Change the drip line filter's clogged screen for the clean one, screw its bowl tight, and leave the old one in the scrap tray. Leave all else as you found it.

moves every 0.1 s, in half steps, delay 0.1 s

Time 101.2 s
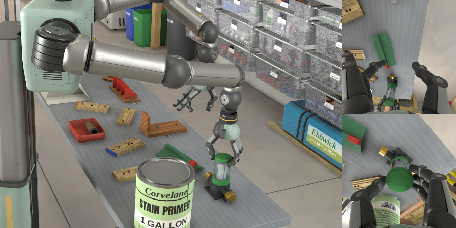C524 R563729662500600500595500467059t500463644i523531646m500540647r477532646e511634614 L544712729495600499592505538059t500539645i523400632m500463646r477398629e493605768

R499498496502406499500t500492500i500510500m500504499r500508500
R497498497502392499500t500496500i500505500m500500499e501478510
R496496499500392500500t500499501m500498500
R495496498500390500500m500498500
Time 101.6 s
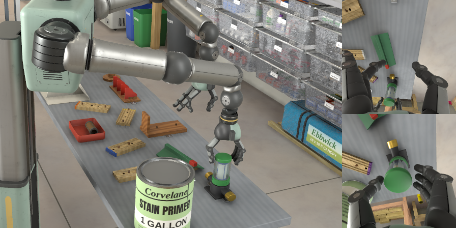C524 R563729662500600500594500535071t500456644i523541646m500544646r477541646e511631615 L544712729495600499592505538059t500539645i523400632m500463646r477398629e493605768

R494498500503390501500t500501500m500498500
R496498499502390499500t500501500m500498500
R495498498502390499500e501474510
R496496495500390500500
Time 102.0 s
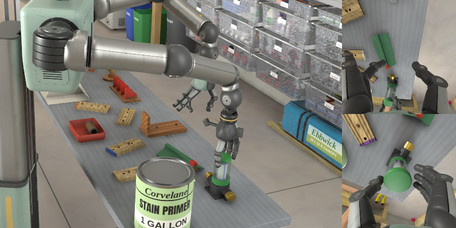C524 R563729662500600500537500593068t500456645i523541646m500542646r477541646e512627615 L544712729495600499592505538059t500539645i523400632m500463646r477398629e493605768

R496496495500390500500e498490513
R495498498502390499500e499504504
R495500498502390499500e499508503
R497498497500390500500e495504510
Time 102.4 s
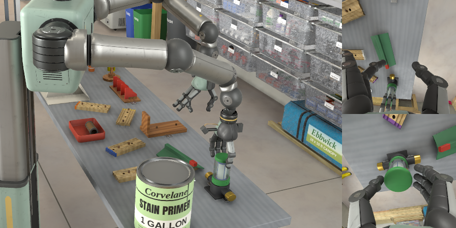C524 R562729662500600500457500590067t500456645i523541646m500542646r477541646e512622616 L544712729495600499592505538059t500539645i523400632m500463646r477398629e493605768

R497498497500390500500e495506510
R496498495500390500500e496504508
R494500496500390500500e496506506
R497498497502390499500e497504503
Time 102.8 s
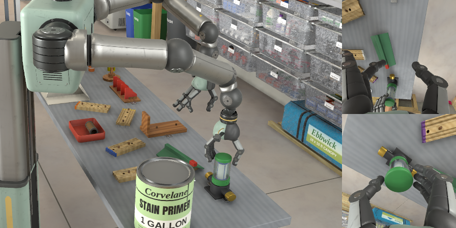C524 R562729662500600500404500529067t500456645i523541646m500542646r477541646e512622616 L544712729495600499592505538059t500539645i523400632m500463646r477398629e493605768

R496498495503390501500e497508503
R496498495500390500500e496504508
R497498497500390500500e496506512
R497496497502390499500e499508504
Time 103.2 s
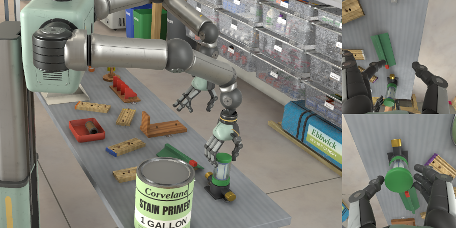C524 R562729662500600500414500448067t500456645i523541646m500542646r477541646e512622616 L544712729495600499592505538059t500539645i523400632m500463646r477398629e493605768

R497498497502390499500e499506504
R497500497500390500500e496504512
R497498499500390500500e496504514
R499496496502390499500e499506504
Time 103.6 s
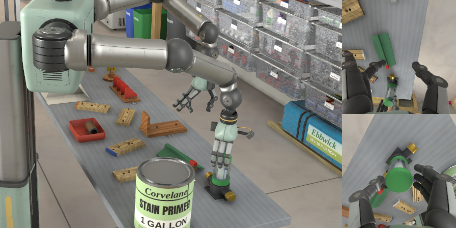C524 R563729662500600500481500402067t500456645i523541646m500542646r477541646e512622616 L544712729495600499592505538059t500539645i523400632m500463646r477398629e493606768

R497498497502396499500t500502500i500498500m500498500r500498500e499504504
R497500497500420500500t500505500i500495500m500495500r500495500
R497498497500448500500t500509500i500491500m500491500r500491500
R497496497500476500500t500511500i500489500m500489500r500489500
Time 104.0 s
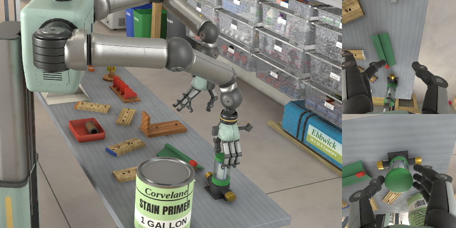C524 R563729662500600500546500411063t500459645i523539646m500539646r477539646e512622616 L544712729495600499592505538059t500539645i523400632m500463646r477398629e493605768

Rt500503500i500499500m500499500r500499500
Rt500513497i500496499m500494499r500496499
R497498497502500499500t500525493i500491498m500487497r500491498
Rt500533489i500485497m500481496r500485497
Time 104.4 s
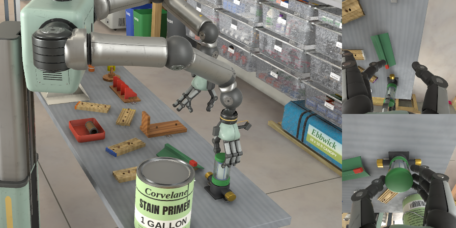C524 R563729662500600500552500414055t500464645i523533646m500536647r477532646e512621617 L544712729495600499592505538059t500539645i523400632m500463646r477398629e493605768

R498498494500500500500m500480496
Rt500534488i500487498m500474495r500483497
hold
R500496494500504500500m500474494
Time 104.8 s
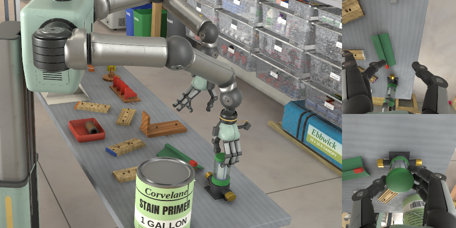C524 R562729662500600500552500414052t500466644i523527645m500536646r477529646e512621617 L544712729495600499592505538059t500539645i523400632m500463646r477398629e493605768

R499498498500516500500i500488497m500475494
R498498501502536499500
R498498501502568499500
R500498500500596500500
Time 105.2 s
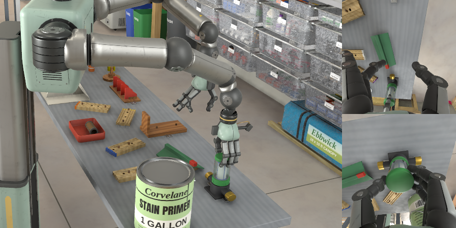C524 R563729662500600500534500406052t500466644i523527646m500536647r477529646e512622617 L544712729495600499592505538059t500539645i523400632m500463646r477398629e493605768

R499498498500602500500
R499498498502594499500
R499498498502592499500
R499498496500590500500
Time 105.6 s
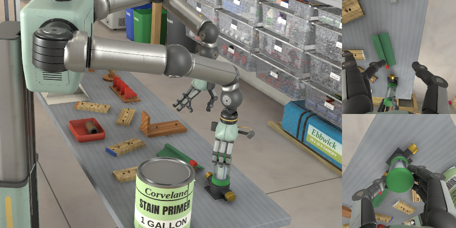C524 R563729662500600500463500407052t500466644i523527646m500536647r477529646e511627616 L544712729495600499592505538059t500539645i523400632m500463646r477398629e493605768

R499498496500588500500
R499498496500590500500
R499498496499590498500
R497498497499590498500e497508503
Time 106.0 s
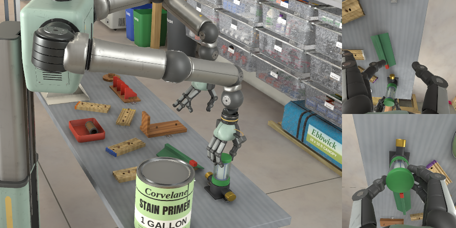C524 R563729662499600500414499449052t500467644i523527646m500537647r477529646e511631616 L544712729495600499592505538059t500539645i523400632m500463646r477398629e493605768

R497498497500590500500
R497498497500590500500e498500507
R496498495499590498500
R496498495499588498500e501502502
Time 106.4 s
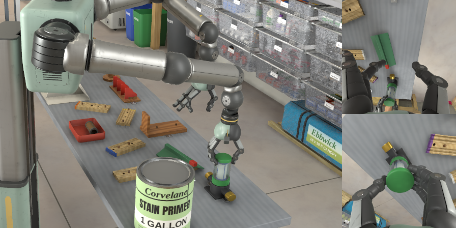C524 R563729661500600500401500514052t500467644i523527646m500537647r477529646e511632615 L544712729495600499592505538059t500539645i523400632m500463646r477398629e493606768

R496498495500588500500e501498508
R497498497498590501500
R495498498497588499500e494504508
R495498498499588498500e501498502
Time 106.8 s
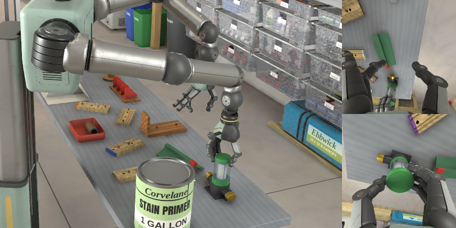C524 R563729661499600500431500573052t500467644i523527646m500536647r477529646e511632615 L544712729495600499592505538059t500539645i523400632m500463646r477398629e493605768

R495498498500588500500
R495498498498590501500e496502514
R495498498498588501500
R495498498497588499500e497502510
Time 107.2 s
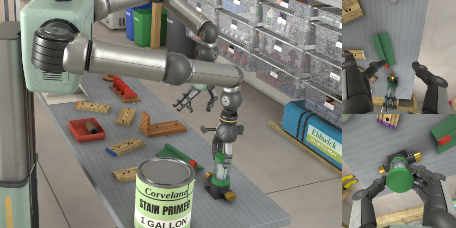C524 R562730661500600500491500600052t500467644i523527646m500536647r477529646e511632614 L544712729495600499592505538059t500539645i523400632m500463646r477398629e493606768

R495498498497588499500e498498511
R495498498498588501500
R496498499498590501500e496502518
R496498499498590501500e494498515
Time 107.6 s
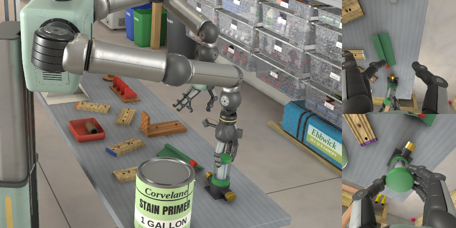C524 R562730661500600501554499584052t500467644i523527646m500536647r477529646e511632613 L544712729495600499592505538059t500539645i523400632m500463646r477398629e493605768

R496498499498588501500e495502516
R496498499498588501500e496502518
R496498499498588501500
R496498499499588503500t500533488i500487496r500483495
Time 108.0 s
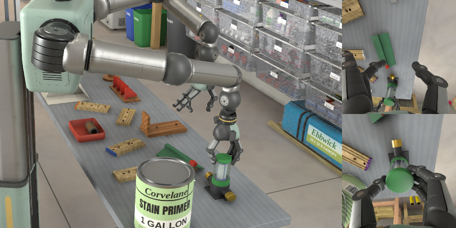C524 R562730662501600500595499533052t500466644i523527646m500536647r477529646e511632613 L544712729495600499592505538059t500539645i523400632m500463646r477398629e493605768

R496500499501588502500
R497498497500488500500
hold
hold
